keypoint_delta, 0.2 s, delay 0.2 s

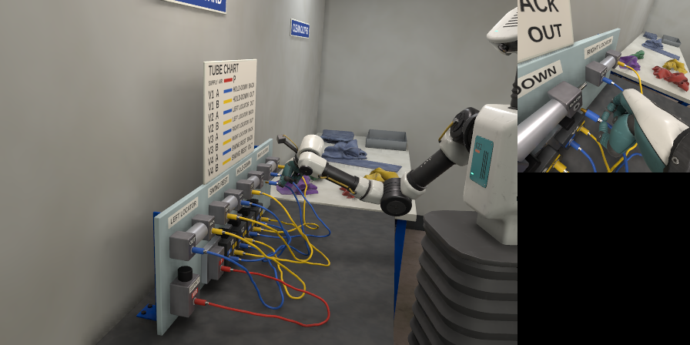R 90 476 1559, -46 89 4, 9 0 100, 0, tips 17 37 107, 19 52 109, 7 45 62, -10 43 56, -22 42 51. Base. Camera 1510, 1 26 96, 100 -3 0

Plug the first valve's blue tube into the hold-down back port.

R487500502500501496501501505t502514493i503487491m500500500r500501499l500500500 B500500500
